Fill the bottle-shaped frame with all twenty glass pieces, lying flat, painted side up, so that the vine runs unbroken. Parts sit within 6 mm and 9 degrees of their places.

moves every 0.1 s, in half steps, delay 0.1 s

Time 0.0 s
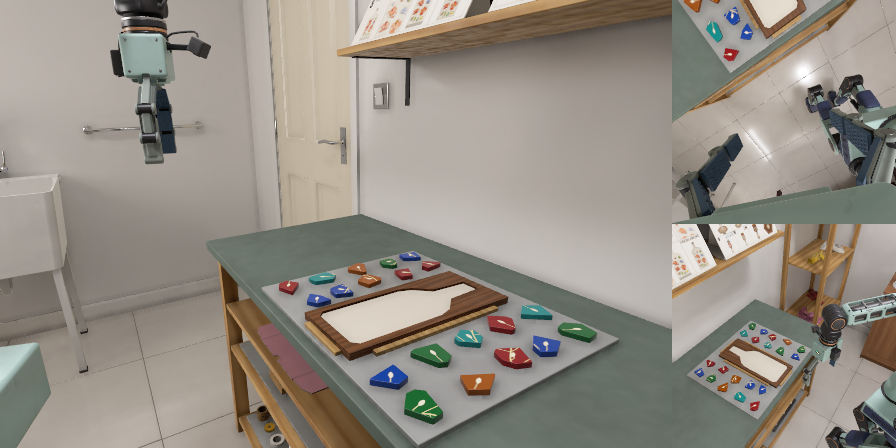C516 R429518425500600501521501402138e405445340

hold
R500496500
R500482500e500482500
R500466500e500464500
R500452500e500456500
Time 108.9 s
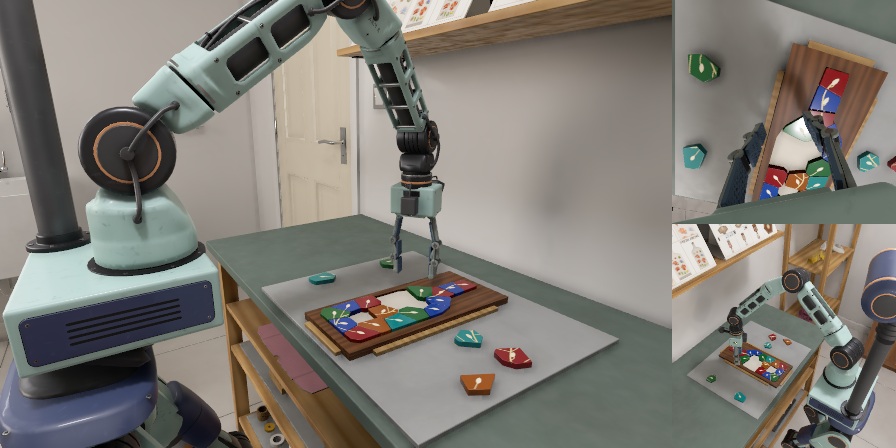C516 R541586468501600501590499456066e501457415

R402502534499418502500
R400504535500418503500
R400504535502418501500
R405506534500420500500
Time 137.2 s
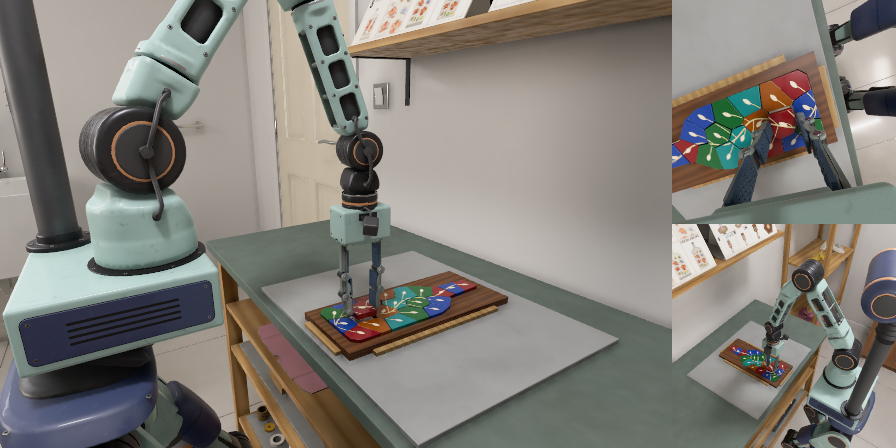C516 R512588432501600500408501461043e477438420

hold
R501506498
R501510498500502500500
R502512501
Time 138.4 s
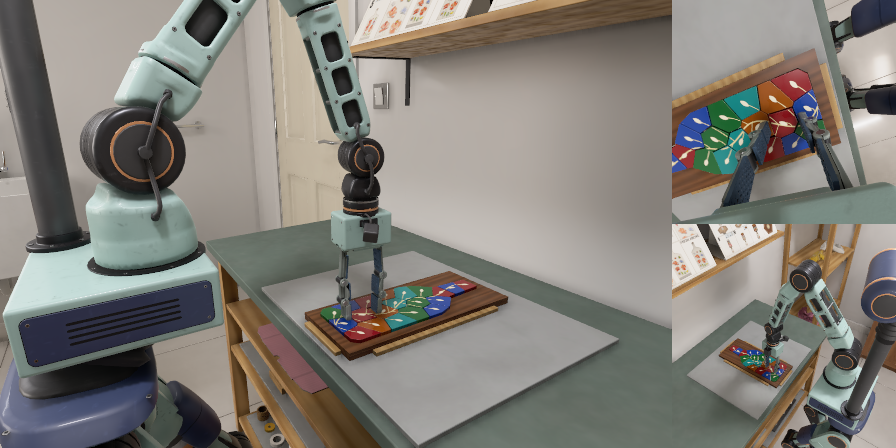C516 R512591432500600500408501462050e479440420

R498478499500498500524
R498472487500490500500
R501470472500478500500
R502462443500456500500
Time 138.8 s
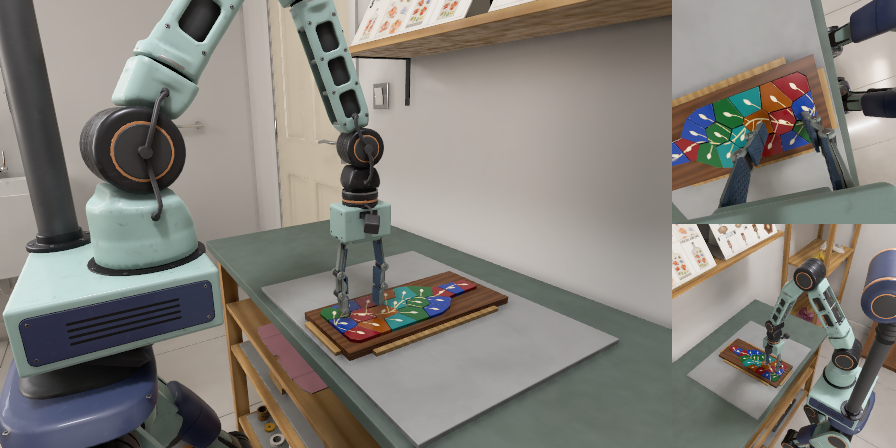C516 R512586430501600501410501457067e476437418

R502456422500438500500
R502458412500430500500
R502462409499428502500
R502466409499428502500
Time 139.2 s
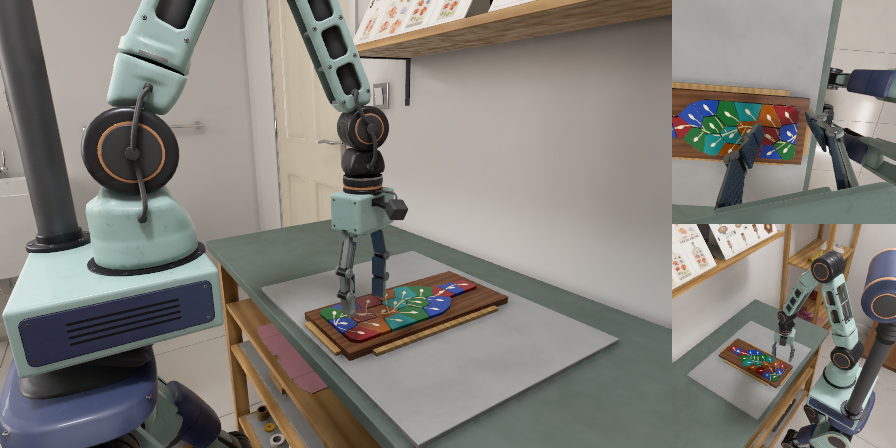C516 R512577413501600501439501421074e471431404

R501472413498430499500
R501484435498448499500
R500496460499468502500
R502502483499484502500
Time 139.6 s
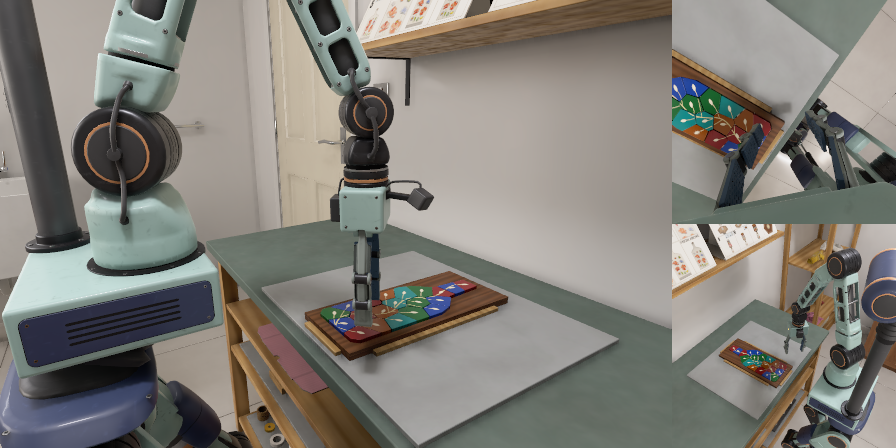C516 R512572397501600501478501402074e466427392

hold
hold
hold
hold
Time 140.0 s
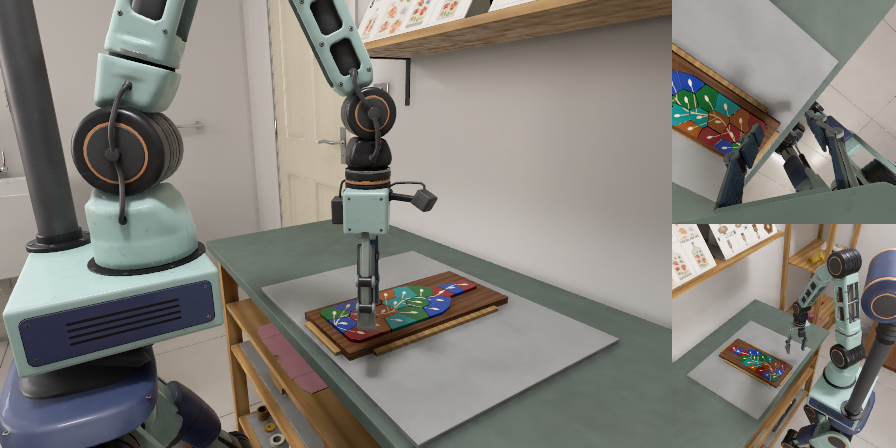C516 R512572396501600500483501402074e467427391

hold
hold
hold
hold
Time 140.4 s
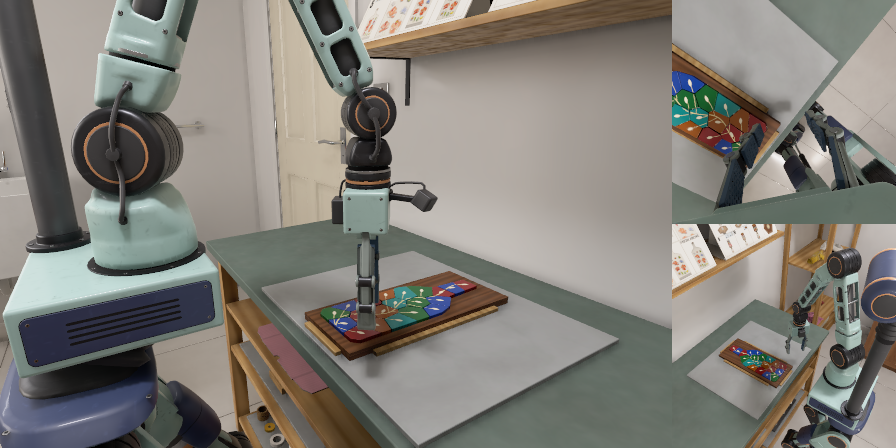C516 R512572396501600500482500402074e467427391

hold
hold
hold
hold
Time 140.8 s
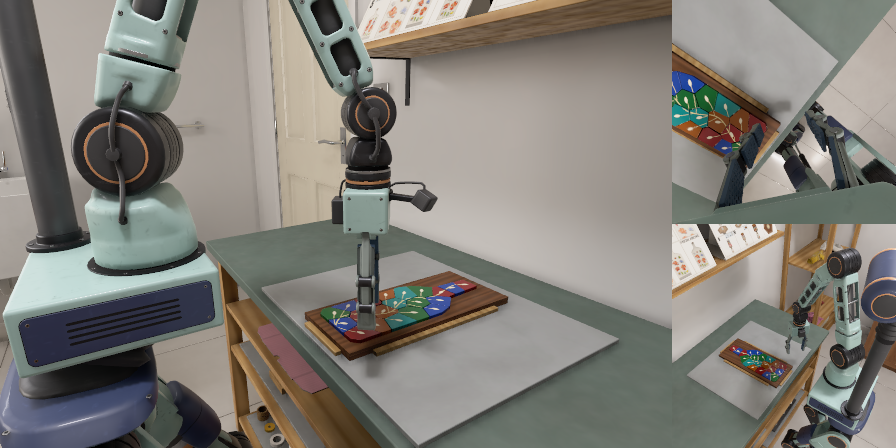C516 R512572396501600500482500402074e467427391

done
